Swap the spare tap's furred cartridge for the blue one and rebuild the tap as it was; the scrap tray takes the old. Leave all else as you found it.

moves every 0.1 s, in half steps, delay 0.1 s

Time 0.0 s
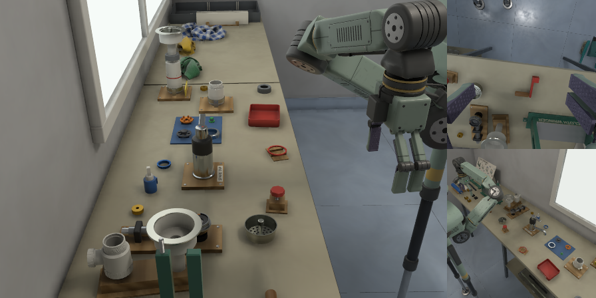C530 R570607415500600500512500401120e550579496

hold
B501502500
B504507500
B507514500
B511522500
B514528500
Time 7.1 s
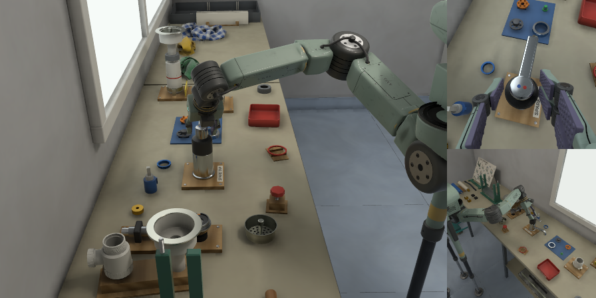C530 R485643529487578561598500521052e577594524

R500500500500500500469
hold
hold
hold
hold
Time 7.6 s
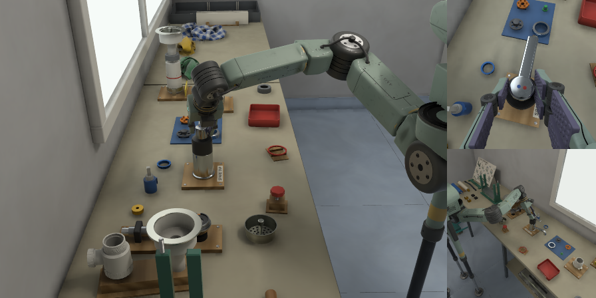C530 R485643529487578561598500521033e577594524

hold
hold
hold
hold
hold
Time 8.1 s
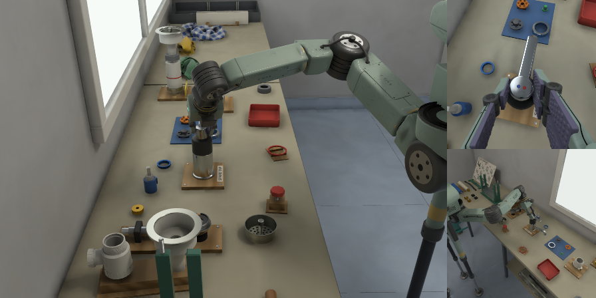C530 R485643529487578561598500521032e577594524

R499490498
R499480498
R499468498
R499456498
R502464499
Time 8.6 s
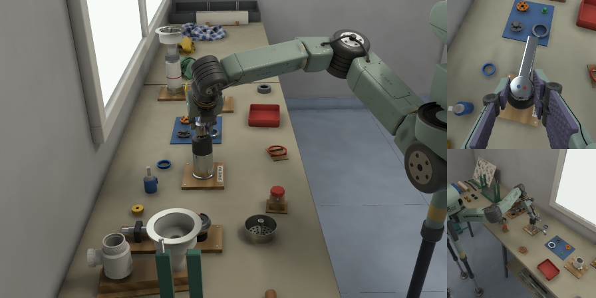C530 R485638529487578561598500521032e577591524

R500470500
R500480500
R500492500
hold
hold
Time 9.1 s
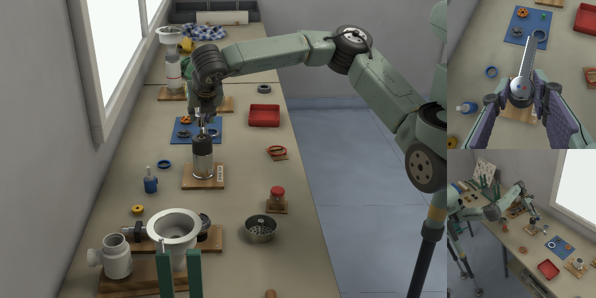C530 R485634529487578561598500521032e578589523

hold
R522498505500498500500
R549500509500494500500
R574504514497486499500
R587514517497478499500
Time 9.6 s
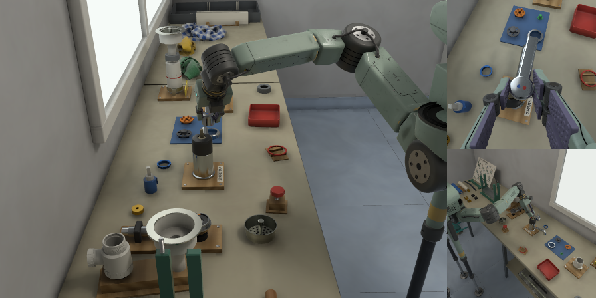C530 R494634531484578560597500526032e589589527

R590534518496472498500e624530534
R582556516498470497500
R570582516499466498500
R558598512500466500500
R543606508501466502500
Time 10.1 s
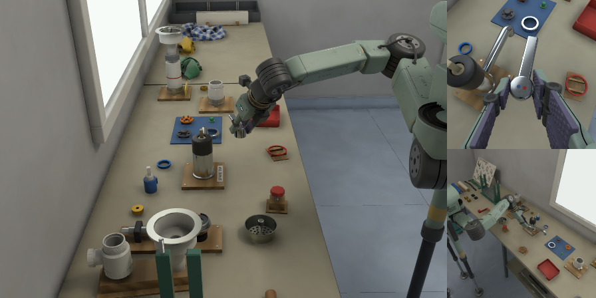C530 R515652535467579552585500553032e620602533

R531608504501468502500
R518594502501480502500
R510578501500490500500
R504554500502496499500
R502534499
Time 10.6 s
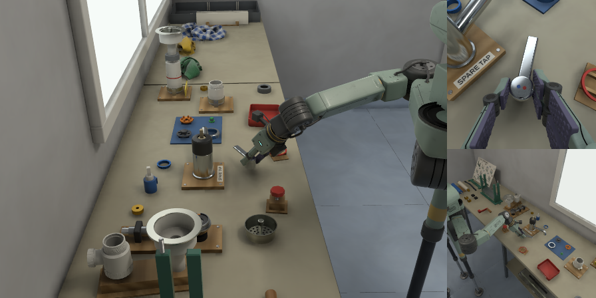C530 R520675536458578547574500567032e631616534

R500518500500500500500
R500506500498500501520
hold
hold
hold
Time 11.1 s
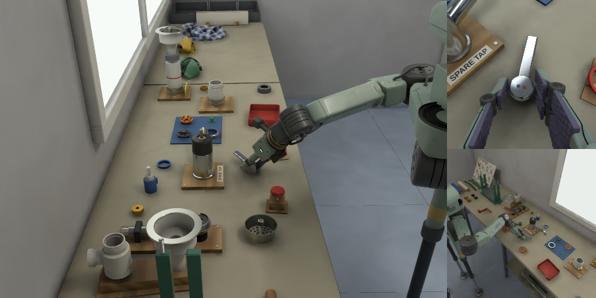C530 R520678536458578546574501567046e631618534

hold
hold
hold
hold
R506480494
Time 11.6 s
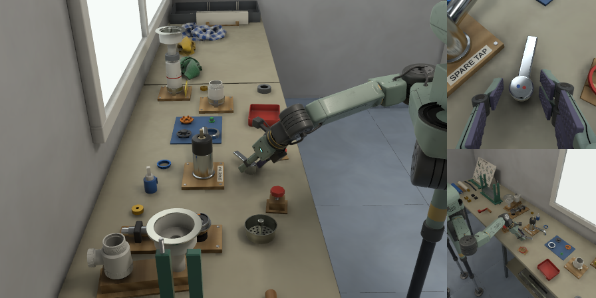C530 R520677536458578546574501567053e631618534

R508458487
R498442482e495456496
R484432475e476454499
R465422468499500498500e453452502
R447414463499500498526
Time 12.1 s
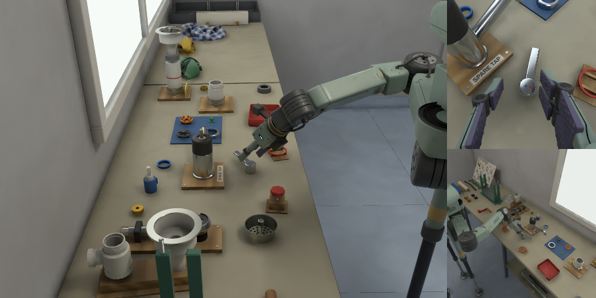C530 R517661530458578546574500567053e627607534

R433416462499502498500
R425424465
R422444475
R426468488500500500500
R436494504
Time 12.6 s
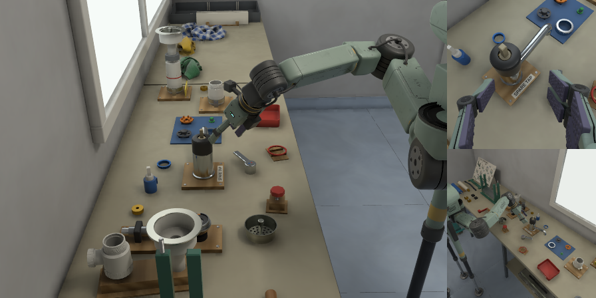C530 R499644522459579546575500566079e608598533

R448518515500500500500
R460538523
R470546527
R479544526
R486534519
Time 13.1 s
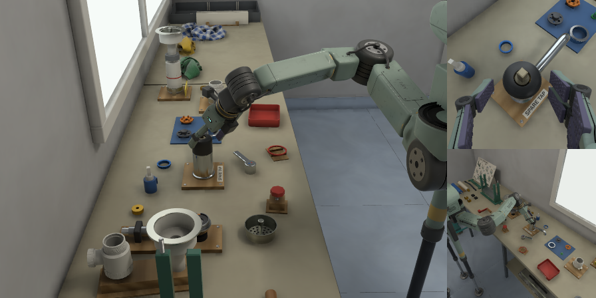C530 R486653528460579546575500566079e595603533

R492518510
R498508504500500500468
hold
R500500500
hold
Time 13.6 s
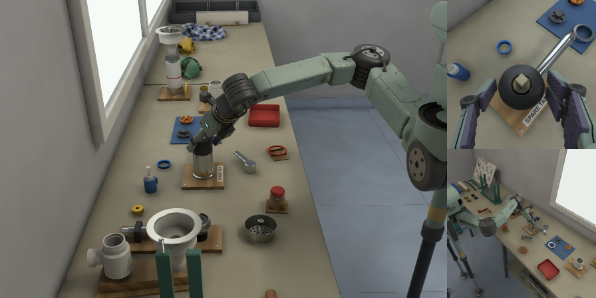C530 R485655529460579546575500566064e595604533

hold
hold
hold
hold
hold
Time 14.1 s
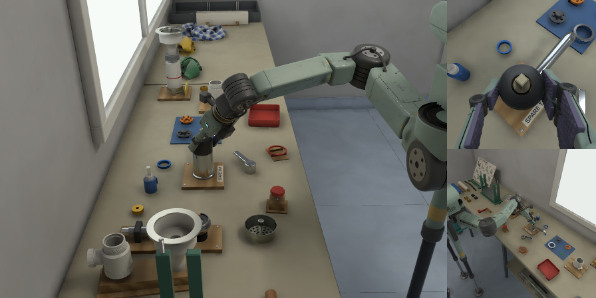C530 R485655529460579546575500566057e595604533

hold
R500490500
R500478500
R500456500
R502446499
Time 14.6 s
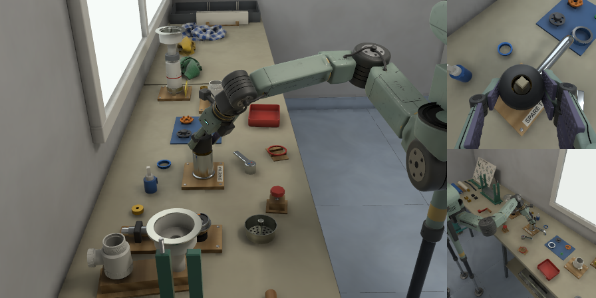C530 R485650529460579546575500566057e595602532

R500438500
R500434500
R500442500
R500460500
R498478501
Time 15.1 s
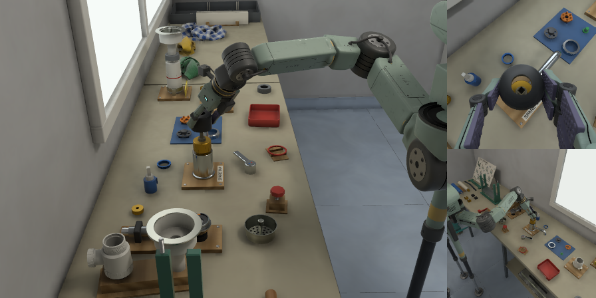C530 R485635529460579546575500566057e595595530

R500492500
hold
hold
R513500520
R529500545500502500500
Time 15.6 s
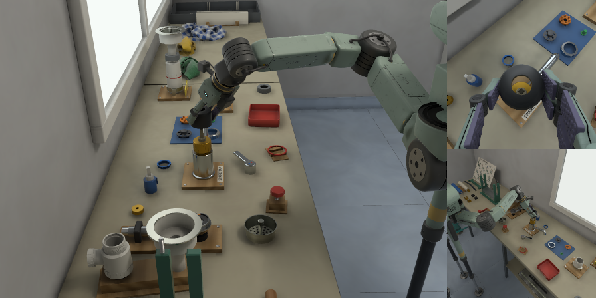C530 R486634531460579546575499566057e596595530

R547504572498510501500
R558512589498516501500
R563532593499520498500
R559552588499522498500
R553574578502522499500
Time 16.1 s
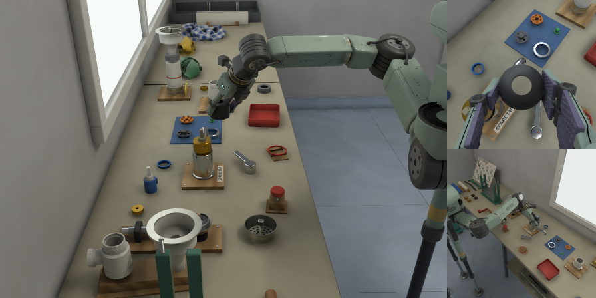C530 R501641553467580550584501554057e611600533

R544590564502522499500
R535604551501522502500
R528608539501520502500
R516600525502514499500
R509584513502508499500
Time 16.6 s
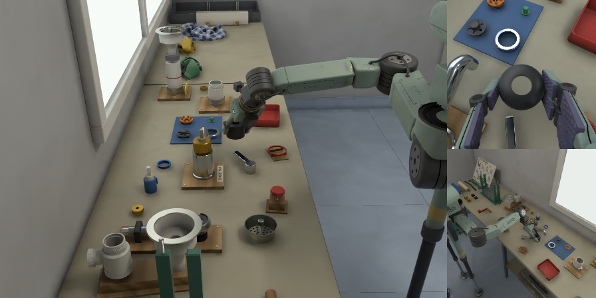C530 R510668567477579556592500538057e615613536

R505560504
R503538501
R500518500
R500508500500500500521
R500502500
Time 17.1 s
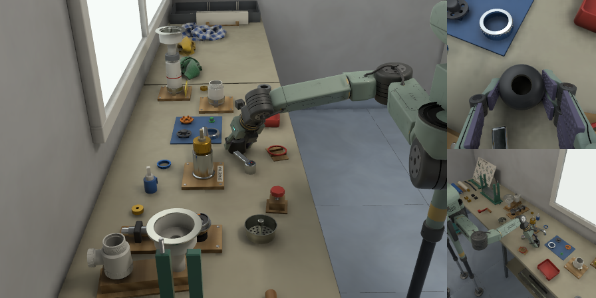C530 R511678567478579557593500537058e614618536

hold
hold
hold
hold
hold
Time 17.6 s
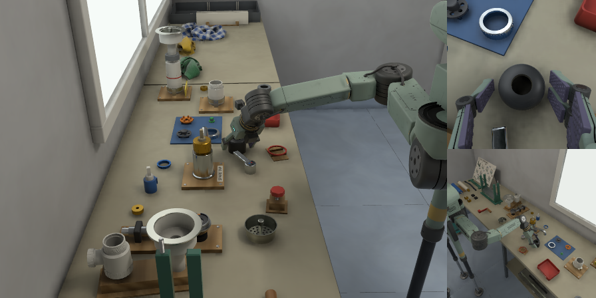C530 R511678567478579557593500537078e614618536

hold
R503480493
R505458485498500501500
R505438478495504503500
R504428473490514507500
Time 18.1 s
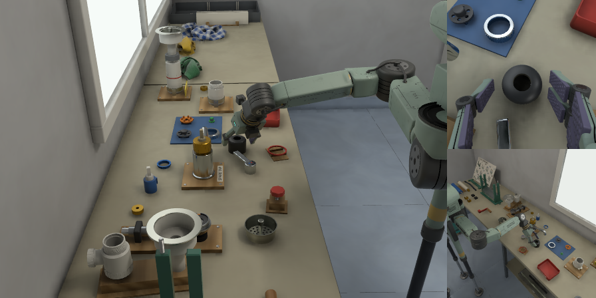C530 R512670564477580556593502536078e616614536

R495420463474536515500e481466496
R482418450458560523490
R468424440450576523500
R457434433448582519500
R443446427449588514500
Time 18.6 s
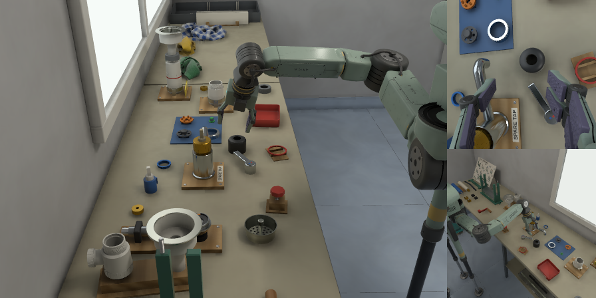C530 R506649550487594533594522475068e602608535

R436462427452588507500e401466476
R431478430458584501500e404468469
R436492439467574497500e411486469
R443510449476554496500e429488472
R457522466486532497500e454492480
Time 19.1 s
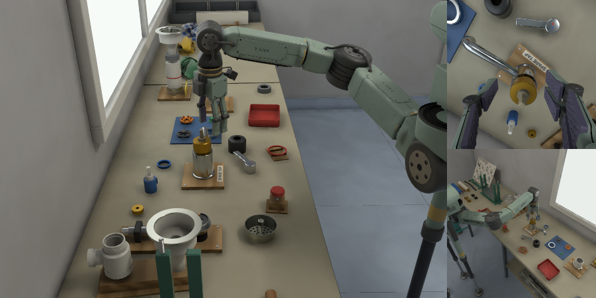C530 R489644533499600503553503415068e578602527

R473534480494516499500
R487546492
R496546498
R500538500
R500520500
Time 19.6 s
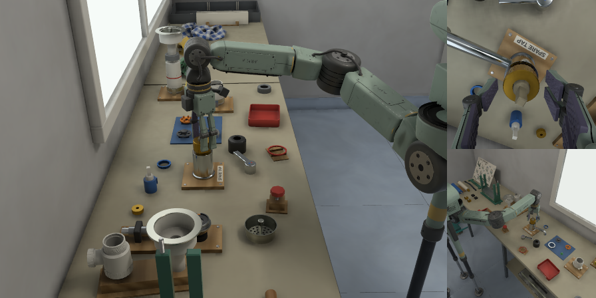C530 R485655530500600500547500412068e574606527

R500508500500500500473
hold
hold
hold
hold
